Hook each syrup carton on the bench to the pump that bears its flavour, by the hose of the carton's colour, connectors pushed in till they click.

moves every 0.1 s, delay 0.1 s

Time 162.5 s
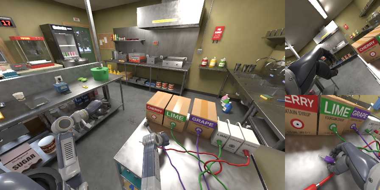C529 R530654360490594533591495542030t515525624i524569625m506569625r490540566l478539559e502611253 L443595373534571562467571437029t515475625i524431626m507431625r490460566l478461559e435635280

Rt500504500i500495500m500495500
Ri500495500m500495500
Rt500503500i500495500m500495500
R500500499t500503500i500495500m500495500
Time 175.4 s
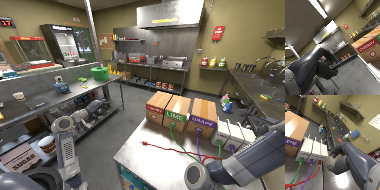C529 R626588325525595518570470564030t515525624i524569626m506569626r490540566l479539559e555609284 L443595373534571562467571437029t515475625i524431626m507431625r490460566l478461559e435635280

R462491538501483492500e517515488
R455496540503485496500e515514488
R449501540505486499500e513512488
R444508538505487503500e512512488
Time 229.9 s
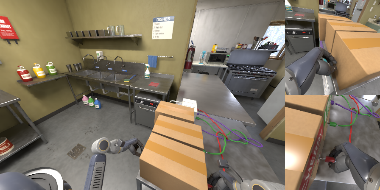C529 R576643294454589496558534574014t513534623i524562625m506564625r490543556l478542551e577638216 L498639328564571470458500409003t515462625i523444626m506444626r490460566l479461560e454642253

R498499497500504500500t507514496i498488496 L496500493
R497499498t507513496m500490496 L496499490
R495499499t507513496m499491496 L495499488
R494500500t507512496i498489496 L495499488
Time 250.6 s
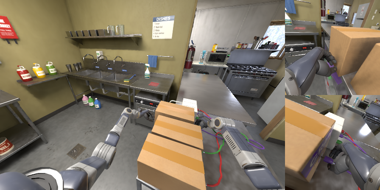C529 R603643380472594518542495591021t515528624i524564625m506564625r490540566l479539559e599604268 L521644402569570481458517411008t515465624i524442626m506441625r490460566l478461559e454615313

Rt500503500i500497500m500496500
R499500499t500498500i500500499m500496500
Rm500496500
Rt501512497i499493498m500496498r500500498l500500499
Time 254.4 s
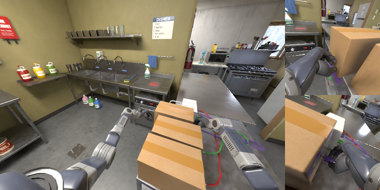C529 R601643380473594519543495590012t514533623i525561625m506559625r490543556l478542551e598605268 L520644402569570482459517410010t515465624i525438627m506441625r490460566l478461559e454616314

hold
R494500501 L502499498i502490501
R497500500 L498499499i502491501
R499500499 L495505496i501493500
L494515489i500498500
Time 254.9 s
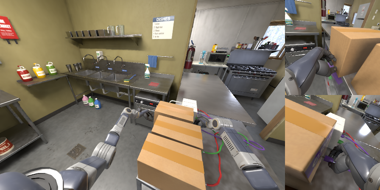C529 R601643380473594519543494590012t515533623i525561625m506559625r490543556l478542551e598605268 L519644402569570482459517411014t515465624i526431628m506441625r490460566l478461559e454616314

R498499498 L496517487i499505499
R497500497 L500508491i498510498
R496500497 L504501495500500500500i498511498
R494500497 L507499495i498509498
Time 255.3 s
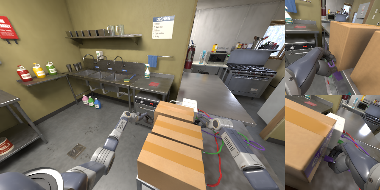C529 R601643380473594519543494590012t515533623i526561625m506558625r490543556l478542551e598605267 L519649398569570482459518410011t515465624i525437626m506441625r490460566l478461559e453620309

R492500497 L509499494i499507499e501499501
R490500497e500498502 L511500492e501499501
R488500498 L512501491i500504499
R486500500 L514501489
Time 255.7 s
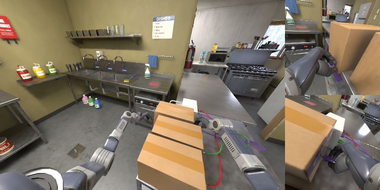C529 R601643379474595519544494590012t515533623i525561625m506559625r490543556l478542551e599605266 L520649399570570484461518410007t515465624i522445625m506441625r490460566l478461559e453620308

R485501500 L514501489i501499500
R483502499 L514501488
R482502498 Li502495502
R482501497 Li503493503
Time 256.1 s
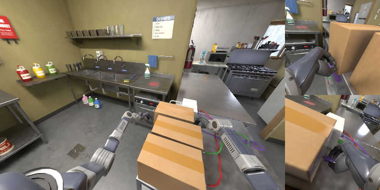C529 R600643378474595519544494589012t514534623i525562625m505559625r490543556l478542551e599606266 L521649398570570484461518410005t515465624i522449622m506441625r490460566l478461559e453620308

R482500499 Li504491504
R483499501 Li504489505
R484499503 Li505487505
R485500504 Li505484505
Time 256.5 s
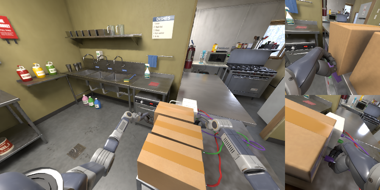C529 R600643378474595519544494589012t514534623i525562625m505559625r490543556l478542551e599606266 L521649398569570484461518410004t515465624i522451622m506441625r490460566l478461559e453620308

R485501503 Li506482506
R484502502 Li506480506
R487501501 L509501493i506478506
R493500501 L501501496i506476506
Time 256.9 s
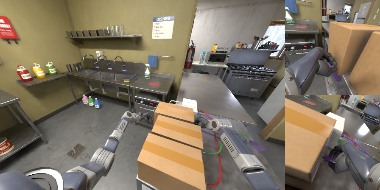C529 R600643379474595519544494589012t513534623i525562625m505560625r490543556l478542551e599605267 L521649398569570483460518410004t515465624i522451622m506441625r490460566l478461559e453620309

R496499501 L498500498i506475506
L499500499i506477505
Li504482503
R495500500 Li503487502
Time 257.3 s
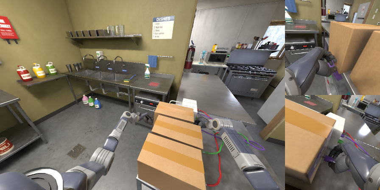C529 R601643379473594519543494590012t514534623i525561625m506559625r490543556l478542551e599605267 L519649398569570482459517410011t515465624i526435627m506441625r490460566l478461559e453620309

L504499498i502490502
R493500500 L505499498i502492501
R491500500 L508499497i501494501
R488500499 L510500496i501496500
R485500499 L510500495i502496501
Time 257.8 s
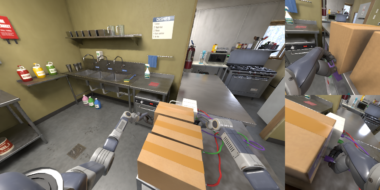C529 R600643379473595519544494590012t514534623i525562625m506559625r490543556l478542551e599605267 L519649399570570483460518410011t515465624i524437627m506441625r490460566l478461559e453620309

R483500500 L510501494i502496501
R482499501 L510501493i502495501
R482500501 Li503495501
R482500501
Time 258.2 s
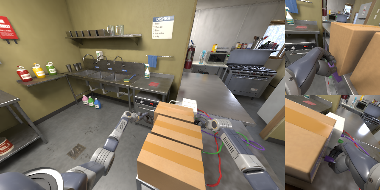C529 R599643379474595519544494589012t513534623i525562625m505560625r490543556l478542551e598606266 L519649399570570484461518410009t515465624i523440626m506441625r490460566l478461559e452620309

hold
Li503494501
Li503494501
hold
Li503495502
hold
Li504494503
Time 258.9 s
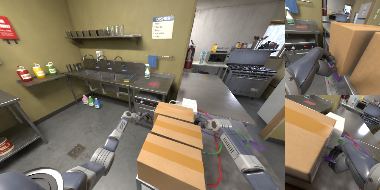C529 R599643378474595519544494589012t513534623i525562625m505560625r490543556l478542551e598606266 L519649399570570484461518410008t515465624i523442625m506441625r490460566l478461559e453620309

hold
hold
hold
L510501492i503491502
hold
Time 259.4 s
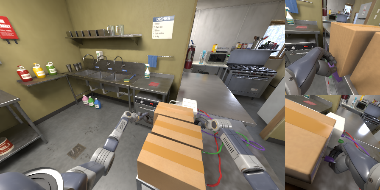C529 R599643378474595519544494590012t513534623i525562625m505560625r490543556l478542551e599606266 L520649399570570484461518410007t515465624i523445624m506441625r490460566l478461559e453620309

Li503489503
hold
Li504487503
R483500503 L511501491
R479500504 L515501489i504486503
R477500504 L517501488i504485504
R479500502 L517501487i505484504
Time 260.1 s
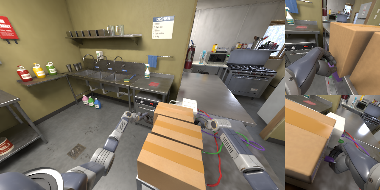C529 R597643379474595519544494590012t513534623i525562625m505560625r490543556l478542551e598606267 L520649398570570484461518410006t515465624i523445624m506441625r490460566l478461559e453621308

R483500501 L517501488i505483505
R484501503 Li506482505
Li506481505
R483501502 Li507479505
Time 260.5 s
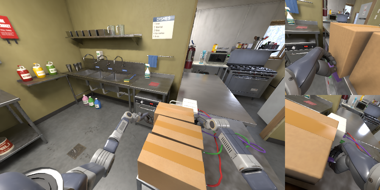C529 R597643379474595519544494589012t513534623i525561625m505560625r490543556l478542551e598606267 L521649398570570484461518409006t515465624i522447624m506441625r490460566l478461559e453621308

R488500500 L513502492i507478505
R497500498 L506502496i507477505
R503500498 L502501498i507476505
R502500498 L502501498i506476504
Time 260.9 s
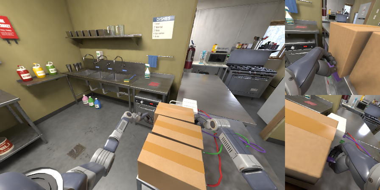C529 R598643379473594519543494590012t514534623i525562625m506559625r490543556l478542551e599606267 L520649398569570482460517410008t515465624i524443625m506441625r490460566l478461559e453620309

hold
L506499498i503487501
Li502491501
Li502493501
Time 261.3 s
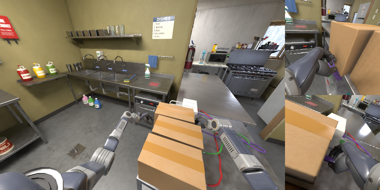C529 R599643379473594519543494590012t515534623i526561625m506559625r490543556l478542551e599606267 L520649398569570482459517410013t515465624i526433627m506441625r490460566l478461559e454620309

Li502494501
R501500498t505539478i494477490m499481489 L506499497i501496501
R503500497t504536481i495479491m499483490 L509499495i501498501
R505500496t504534483i497479492m499484491 L512499494i501499501
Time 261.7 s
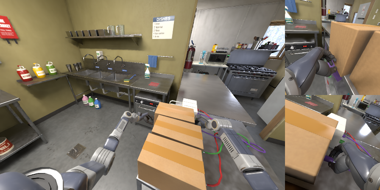C529 R599643379472594519542494590012t514534623i522562625m505559625r490543556l478542551e599606267 L520649398570570482460518410012t515465624i525435627m506441625r490460566l478461559e454620309

R509500494t503529487i499481493m501487493l500500499 L514500492i501499500
R511500493t505534484i495478492m502484492 L517500490i501499500
R513500492t504533485i495478492m500484492 L520501489i501500500
R516500491e506496497 L521501488
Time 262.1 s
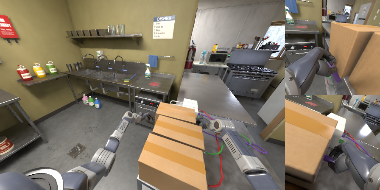C529 R602642377472594519542494591011t516534623i523563626m501556624r490543556l478542550e601607264 L524649398570569484461518410010t515465624i523439626m506441625r490460566l478461559e456621308

R517501491m504486493 L521501487i502499500
R517501491 L521502486
R516500491 L520502486i502498501
R514500492 L517502487
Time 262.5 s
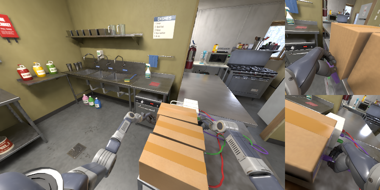C529 R604643375472594519541494591011t519535623i525563627m507557625r490543556l478542550e603606263 L526649397570569484462518409008t515465624i523442625m506441625r490460566l478461559e457621307

Rt501532485i495476491m498484491 L511502490i503496502
L508502491
L507501492
hold
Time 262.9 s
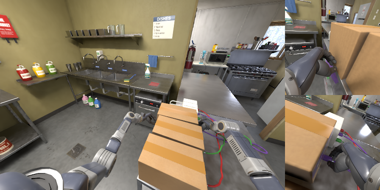C529 R604643375472594519541494591011t519534624i522563627m507557625r490543556l478542550e602606263 L526649397570570483460518410008t515465624i524442626m506441625r490460566l478461559e456621308

Li502496501
L507501494
hold
hold
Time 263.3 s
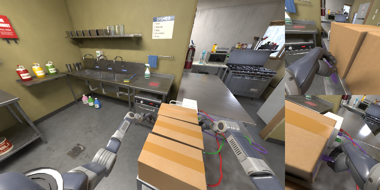C529 R605643375472594519541494591011t519534624i522563627m507557625r490543556l478542550e602606263 L526649397570570482460518410009t515465624i525441626m506441625r490460566l478461559e456621308

Li501497501
hold
R502500498t500526489i499481493m498489494r500499501l501499501 L503500497
R499500500t498509497i500493497m499500498r500498503l501499503 L501500498i500498500
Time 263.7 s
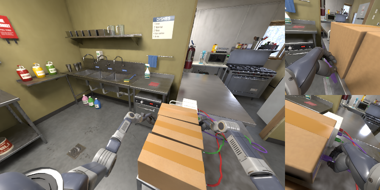C529 R605643376472594519542494591011t519534624i522563627m507557625r490543556l478541551e602606264 L526649396570570482459517410009t515465624i525440626m506441625r490460566l478461559e456621309

R498500500t497494500i501504499m500510500r501496507l501498507 L497500499
Rt497491501i501506499m500512500r500498508l500499505 L493500501
R499499499t497490500i501506499m500511500 L491499503i499501500
R499497499t498494500m500504500r500501503l500500502 L490499503i499502500
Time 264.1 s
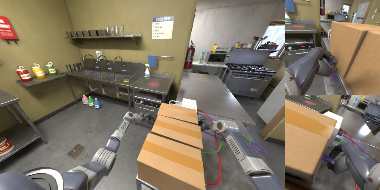C529 R604643376472594518542495591028t515526624i524568625m506569625r490540564l478540557e601606264 L523649397569570482459517411010t515465624i525439626m506441625r490460566l478461559e454620309

R500493498t500498500i500501500 L490499502
R502489497t500501500r500500501 L490499501
R504483496l501500501 L491499501
R507477494 L492499500
